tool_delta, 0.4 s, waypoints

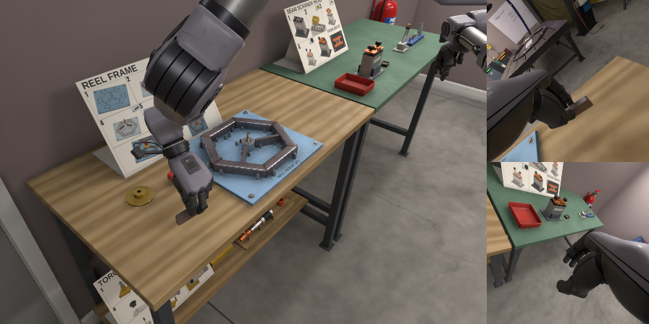R 676 500 1131, 0 100 0, 18 0 98, 36, tips 15 21 124, 23 73 125, 5 73 126, -11 40 66, -27 38 59. L -123 619 606, -1 100 0, -68 -1 74, 4, tips 14 -37 124, 21 -56 125, 5 -56 125, -12 -41 58, -27 -38 53. Base. Camera 1546, 0 62 79, 100 -1 0

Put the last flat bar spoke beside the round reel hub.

R500500500500500500501t500500500i499500500m500500500r500500500l500500500 L452532462501499472496t505465482i499518491m500518490r500499498l500499498 B500500500
